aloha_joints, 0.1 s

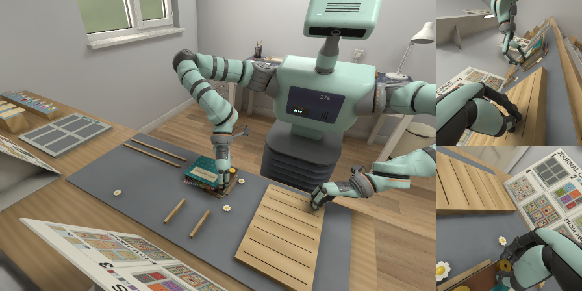R joints 105 76 -93 120 -129 55 -138, 537 -166 875, -1 0 -100, 91 42 -1, 13, tips 11 26 104, 20 52 105, 5 53 105. L joints -65 143 60 121 140 14 -50, 481 96 858, 24 -34 -91, -51 76 -41, 0, tips 12 -43 101, 21 -40 103, 4 -34 102. Torso joints 150. Base. Camera 957 35 1345, -72 -38 -58, -48 88 2
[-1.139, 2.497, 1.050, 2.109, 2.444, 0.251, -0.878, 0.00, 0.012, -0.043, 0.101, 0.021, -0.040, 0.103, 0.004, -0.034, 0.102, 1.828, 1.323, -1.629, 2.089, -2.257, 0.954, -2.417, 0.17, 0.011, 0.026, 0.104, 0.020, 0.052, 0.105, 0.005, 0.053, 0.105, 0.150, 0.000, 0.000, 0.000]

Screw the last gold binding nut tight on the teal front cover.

[-1.154, 2.501, 1.058, 2.101, 2.437, 0.248, -0.874, 0.00, 0.007, -0.036, 0.103, 0.022, -0.040, 0.104, 0.000, -0.042, 0.107, 1.873, 1.210, -1.643, 2.126, -2.547, 1.380, -1.961, 0.00, 0.012, 0.036, 0.101, 0.019, 0.046, 0.103, 0.005, 0.048, 0.103, 0.149, 0.000, 0.000, 0.000]
